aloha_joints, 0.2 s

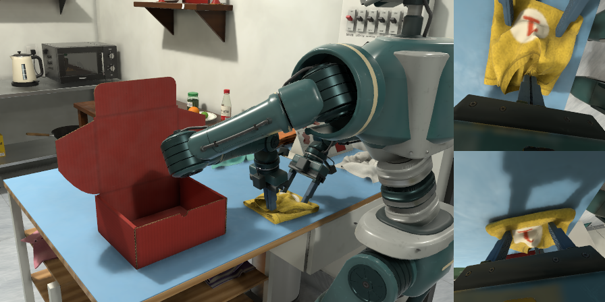R joints 39 42 -77 116 -120 53 -23, 321 -22 25, 1 58 -81, -100 1 -1, 75. L joints 55 40 -89 120 58 -74 -12, 313 81 30, 0 -20 -98, -100 5 -1, 2. Torso joints 440. Base. Camera -428 869 570, 72 -60 -33, -63 -78 3
[0.952, 0.707, -1.552, 2.102, 1.006, -1.283, -0.208, 0.02, 0.683, 0.725, -1.338, 2.022, -2.095, 0.921, -0.398, 0.68, 0.440, 0.000, 0.000, 0.000]

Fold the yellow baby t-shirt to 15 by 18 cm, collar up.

[0.958, 0.721, -1.547, 2.122, 1.014, -1.291, -0.206, 0.00, 0.683, 0.723, -1.339, 2.019, -2.095, 0.921, -0.400, 0.68, 0.440, 0.000, 0.000, 0.000]
